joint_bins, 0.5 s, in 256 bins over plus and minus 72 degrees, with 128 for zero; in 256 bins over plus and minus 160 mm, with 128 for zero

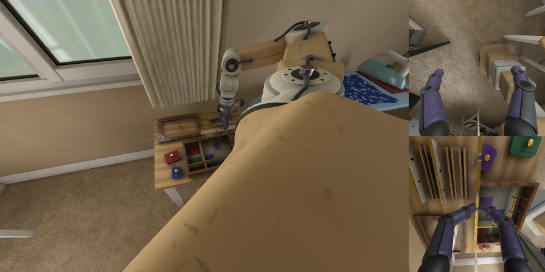R joints 80 91 -101 114 -72 -5 -22, 212 -500 125, -5 4 -100, -70 71 7, 0, tips 0 -8 145, 0 8 146. L joints 125 44 -107 122 -84 24 -105, 329 290 320, 0 0 -100, 0 -100 0, 126, tips 0 75 146, 0 -74 147. Torso joints 555. Base. Head -58 54. Camera 55 -64 656, 31 -50 -81, -85 -53 0

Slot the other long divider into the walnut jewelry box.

137 99 110 150 132 114 176 0 128 128 128 128 128 128 128 128 128 128 128 128 128 255 128 128 128 128 128 128 127 128 128 128 128 128
